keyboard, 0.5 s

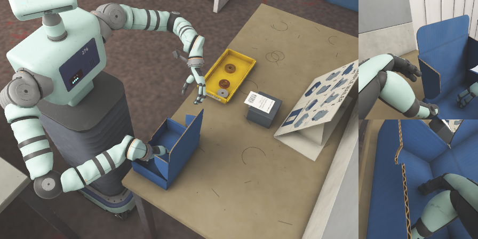R -75 1150 591, 4 100 0, 94 -3 34, 81, tips 13 -11 102, 18 88 105, 3 90 105. L 45 941 747, -40 77 -50, -66 13 74, 55, tips 13 -5 104, 18 -73 105, 3 -73 105. Base. Camera 2063, 0 83 56, 100 0 0

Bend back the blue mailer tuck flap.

R> x9 L> a19 r45 s27 e10 l18 z2
